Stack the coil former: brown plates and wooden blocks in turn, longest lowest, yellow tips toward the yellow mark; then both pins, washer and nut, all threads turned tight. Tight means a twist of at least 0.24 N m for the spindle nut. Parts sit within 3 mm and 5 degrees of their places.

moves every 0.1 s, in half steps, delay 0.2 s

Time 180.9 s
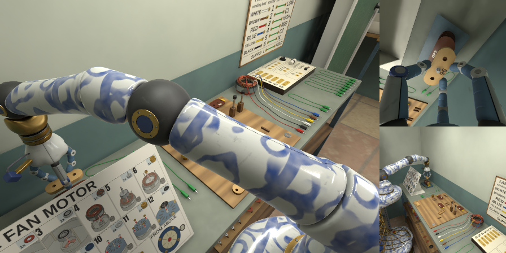C540 R414622339500600500431500572039t500466646i520512646m479513645e491546313

hold
R499500502
hold
hold
R500510500
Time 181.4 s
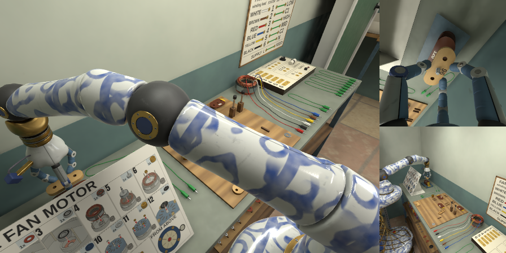C540 R414622339500600500431500572039t500466646i520512646m479513645e491546314

R500528500
R500542500
R500550500
R500544500
R500532500
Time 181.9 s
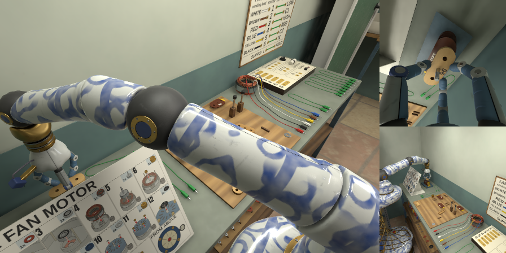C540 R414629339500600500431500572039t500466646i520512646m479513645e490550314

R500518500
hold
hold
hold
hold
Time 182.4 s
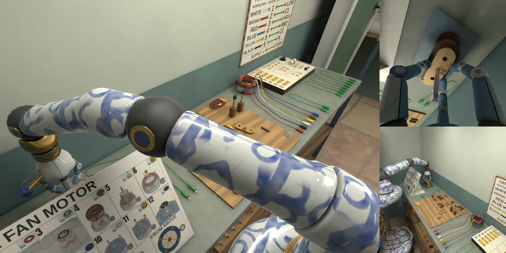C540 R414635339500600500431500572039t500466646i520512646m479513645e490552314

Rt500508498i500496499m500496499
Rt500501500i500499500m500499500
Rt500499500i501500500m499500500
Rt500499500i502501500m498501500
Rt500499500i503501500m497501500
Rt500498500i503501500m497501500
Rt500497499i503501500m497501500
hold
Rt500501500i506503501m495503501
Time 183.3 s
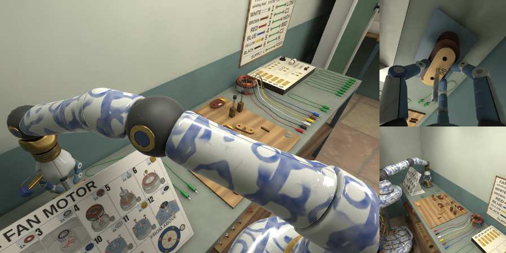C540 R414635339500600500431500572045t500462647i523514646m476514645e490552314

Ri506503501m495503501
Rt500504501i506502501m495502501
Ri503501500
Rt500502500
Rm498501501
